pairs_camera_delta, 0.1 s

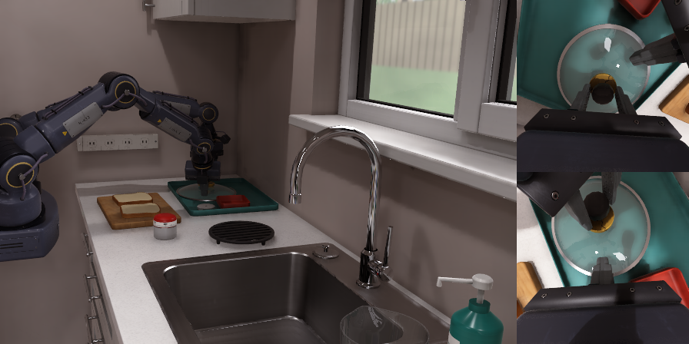R -180 66 1890, -2 73 69, 100 3 0, 0. L -179 17 1967, -3 97 22, -71 14 -69, 46. Base. Camera 521, 3 -97 -22

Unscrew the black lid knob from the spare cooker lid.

R: position x=-1 y=+4 z=+1 rotation rx=-0.2 ry=-0.1 rz=+0.1 grip=+1 | L: position x=-1 y=+1 z=+0 rotation rx=-0.9 ry=+27.3 rz=+6.3 | base forward=+0 left=+0 turn_left=+0.0
